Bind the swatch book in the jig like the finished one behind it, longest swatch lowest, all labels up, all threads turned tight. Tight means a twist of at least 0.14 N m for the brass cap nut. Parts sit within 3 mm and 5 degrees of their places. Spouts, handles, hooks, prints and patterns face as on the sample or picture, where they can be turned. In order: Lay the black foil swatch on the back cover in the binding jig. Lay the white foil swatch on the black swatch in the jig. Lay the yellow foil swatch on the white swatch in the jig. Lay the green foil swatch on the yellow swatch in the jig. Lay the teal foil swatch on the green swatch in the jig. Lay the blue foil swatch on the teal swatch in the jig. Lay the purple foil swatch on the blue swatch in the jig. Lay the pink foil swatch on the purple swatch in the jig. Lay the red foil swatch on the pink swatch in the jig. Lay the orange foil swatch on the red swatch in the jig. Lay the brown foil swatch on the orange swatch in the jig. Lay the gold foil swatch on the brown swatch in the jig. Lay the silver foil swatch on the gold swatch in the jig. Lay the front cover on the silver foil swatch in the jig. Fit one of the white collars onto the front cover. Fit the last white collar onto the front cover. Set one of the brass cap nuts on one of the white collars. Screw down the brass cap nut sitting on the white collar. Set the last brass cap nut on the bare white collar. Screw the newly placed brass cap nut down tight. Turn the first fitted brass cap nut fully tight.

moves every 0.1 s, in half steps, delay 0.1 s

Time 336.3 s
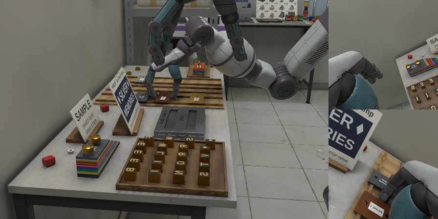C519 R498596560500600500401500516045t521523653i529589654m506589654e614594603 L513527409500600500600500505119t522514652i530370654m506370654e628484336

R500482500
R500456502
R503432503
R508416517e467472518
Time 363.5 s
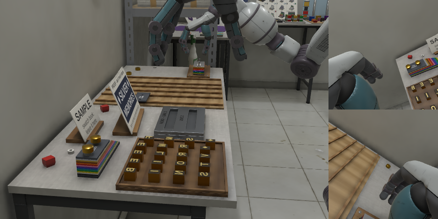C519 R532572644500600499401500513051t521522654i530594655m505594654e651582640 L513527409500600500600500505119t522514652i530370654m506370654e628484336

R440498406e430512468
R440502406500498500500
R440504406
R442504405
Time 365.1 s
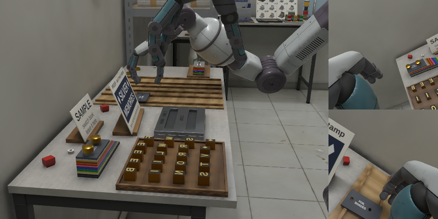C519 R483585567500600500401500511051t521522654i530594655m505594654e601587602 L513527409500600500600500505119t522514652i530370654m506370654e628484336

R479526466
R490512484
R497504495
hold
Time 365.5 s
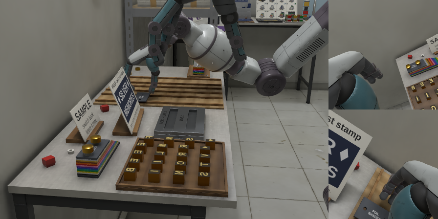C519 R479590560500600500401500511051t521522654i530594655m505594654e598587596 L513527409500600500600500505119t522514652i530370654m506370654e628484336

hold
R499508504
R498518507
R499526506
R500526502
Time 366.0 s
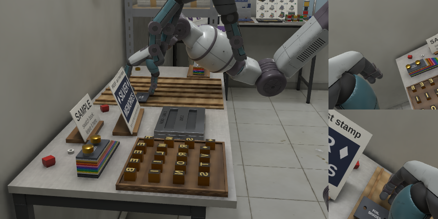C519 R479592561500600500401500511051t521522654i530594655m505594654e599588596 L513527409500600500600500505119t522514652i530370654m506370654e628484336

R500524500
R500518500
R500510500500502502500
R500508500
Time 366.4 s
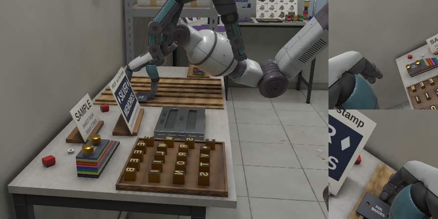C519 R479596561500600500401500511052t521522654i530594655m505594654e601589596 L513527409500600500600500505119t522514652i530370654m506370654e628484336

Rt500503500i500496500m500497500
Rt501507500i500492500m500493500
Rt501510500i500490500m500490500
Rt501508500m500489500
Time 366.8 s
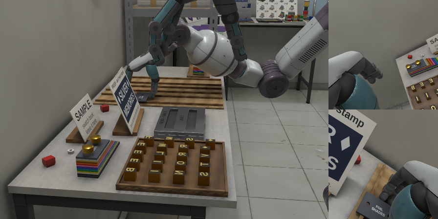C519 R479596561500600500401500512047t521523654i530590655m505591654e601589595 L513527409500600500600500505119t522514652i530370654m506370654e628484336

Rt501503499i500498499m500501500
Rt501505499i500498499
hold
R500504500m501500499
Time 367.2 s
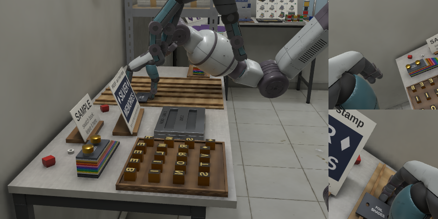C519 R479596561500600500401500512045t521523653i530588655m505589655e601589595 L513527409500600500600500505119t522514652i530370654m506370654e628484336

hold
R498502500
R498494500
R498480500
R500458502
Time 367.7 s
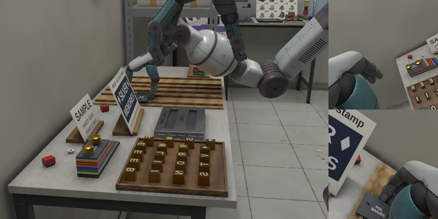C519 R479596561499600500401499512045t521523653i530588655m506590654e601589596 L513527409500600500600500505119t522514652i530370654m506370654e628484336

R503434503
R510420514
R520410530
R532418554
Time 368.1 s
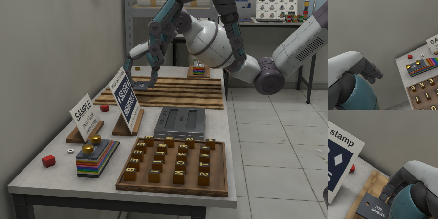C519 R479583562498600500401498512045t521524653i530588655m506590654e597586597 L513527409500600500600500505119t522514652i530370654m506370654e628484336

R542434572
R550456587
R554474594
R554488596
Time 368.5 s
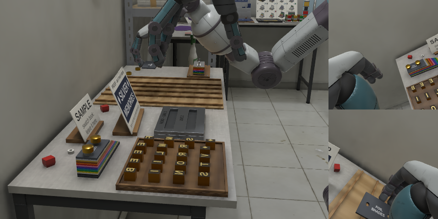C519 R487569576498600500401498512045t521524653i530588655m506590654e598583606 L513527409500600500600500505119t522514652i530370654m506370654e628484336

R556498595
R556502595
R557502597
R555502598
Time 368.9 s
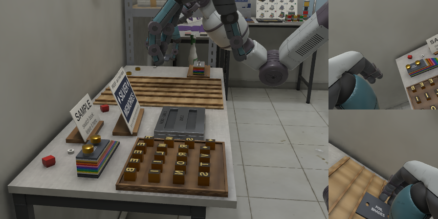C519 R499567597498600500401498512045t521524653i530588655m506590654e611584618 L513527409500600500600500505119t522514652i530370654m506370654e628484336

R554502596
R554502596
R556502595
R556502595
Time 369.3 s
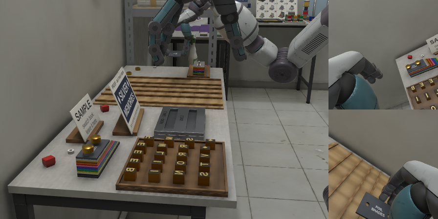C519 R511568617498600500401498512045t521524653i530588655m506590654e625583629 L513527409500600500600500505119t522514652i530370654m506370654e628484336

R554502596
R554502596
R556502595
R553502592e555492524
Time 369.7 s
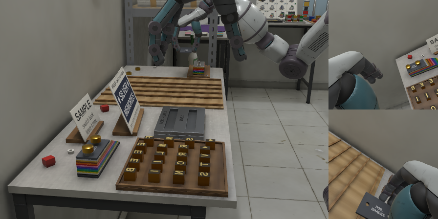C519 R523568638499600500401499512045t521524653i530588655m506590654e639581638 L513527409500600500600500505119t522514652i530370654m506370654e628484336

R547502583
R539502567
R529500551
R518502531
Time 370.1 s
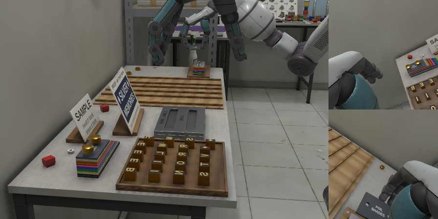C519 R533568655498600500401499512045t521524653i530588655m506590654e650579642 L513527409500600500600500505119t522514652i530370654m506370654e628484336

hold
hold
hold
R500500500500502500500
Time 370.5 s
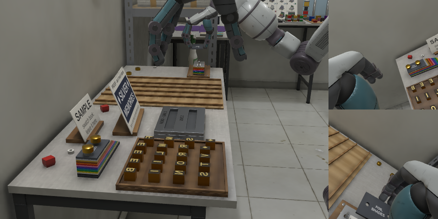C519 R536568659499600500401499512045t521524653i530588655m506590654e652579643 L513527409500600500600500505119t522514652i530370654m506370654e628484336

R501502498
R505516488500502500500
R509532477498502499500
R508540475498502499500
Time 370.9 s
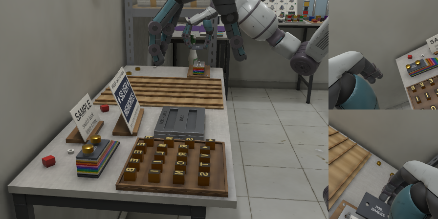C519 R536569658499600500401499513045t521524653i530588655m506590654e653580642 L513527409500600500600500505119t522514652i530370654m506370654e628484336

R505538480
R503532487
R502526493
R502520500
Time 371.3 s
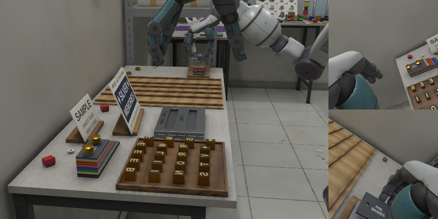C519 R537577654499600499401499514045t521524653i530588655m506590654e657584638 L513527409500600500600500505119t522514652i530370654m506370654e628484336

R500512500
R498504500
hold
hold
